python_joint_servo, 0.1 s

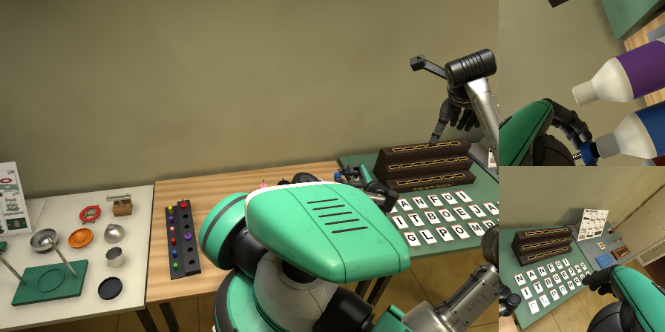R joints 137 17 -78 63 -94 106 -129, 497 -58 606, 0 0 -100, 100 -9 0, 96, tips 15 -12 123, 21 106 124, 4 106 125, -13 107 122, -28 104 102. L joints 83 2 -102 42 14 -109 35, 618 231 190, -30 92 -24, -93 -34 -13, 24, tips 15 -24 125, 24 -64 126, 6 -61 125, -10 -43 56, -22 -41 51. Torso joints 281. Base. Camera -283 -176 1049, 52 54 -66, 71 -70 0
right.servo_j([2.385, 0.289, -1.369, 1.107, -1.636, 1.851, -2.260])
right.gripper.move(0.096)
right.move_thumb(0.015, -0.012, 0.123)
right.move_index(0.021, 0.106, 0.124)
right.move_middle(0.004, 0.106, 0.125)
right.move_ring(-0.013, 0.107, 0.122)
right.move_little(-0.028, 0.104, 0.102)
left.servo_j([1.448, 0.039, -1.773, 0.738, 0.249, -1.906, 0.614])
left.gripper.move(0.024)
left.move_thumb(0.015, -0.024, 0.125)
left.move_index(0.024, -0.064, 0.126)
left.move_middle(0.006, -0.061, 0.125)
left.move_ring(-0.010, -0.043, 0.056)
left.move_little(-0.022, -0.041, 0.051)
torso.move(0.281)
base.move(0.000, 0.000, 0.000)

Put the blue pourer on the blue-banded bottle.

right.servo_j([2.386, 0.288, -1.369, 1.107, -1.636, 1.851, -2.259])
left.servo_j([1.472, 0.086, -1.747, 0.824, 0.260, -1.925, 0.620])
left.gripper.move(0.029)
left.move_thumb(0.016, -0.022, 0.125)
left.move_index(0.024, -0.067, 0.126)
left.move_middle(0.006, -0.065, 0.125)
left.move_ring(-0.011, -0.043, 0.056)
left.move_little(-0.021, -0.041, 0.051)
